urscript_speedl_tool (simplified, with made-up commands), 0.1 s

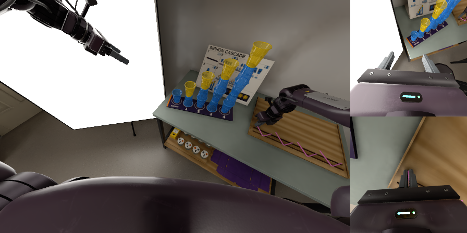R 518 633 370, -1 100 5, 100 0 6, 3. L -218 250 467, 49 78 39, 59 3 -81, 77. Base. Camera 1419, 0 83 56, 100 0 0

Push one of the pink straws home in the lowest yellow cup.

right: speedl(in_tool([-0.006, -0.006, -0.021, 0.00, 0.00, 0.00]), a=5)
right: rq_move(255)
left: speedl(in_tool([0.023, 0.055, 0.027, -0.21, 0.12, 0.28]), a=5)
left: rq_move(168)
set_base([0.000, 0.000, 0.00])
